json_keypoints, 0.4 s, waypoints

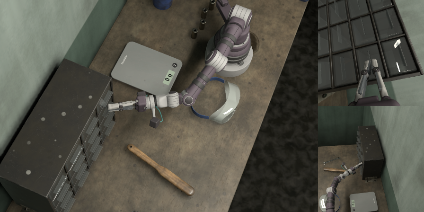R 490 137 190, 98 -20 0, 0 0 100, 3. Camera 675 831 1676, -19 -39 -90, -93 37 4
{"arm": {"points": [372.4, 161.3, 190.6, 489.9, 136.8, 179.0, 489.9, 136.8, 201.6]}}

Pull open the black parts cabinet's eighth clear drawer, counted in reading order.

{"arm": {"points": [330.4, 202.8, 190.2, 447.8, 178.5, 179.3, 448.0, 178.6, 199.3]}}
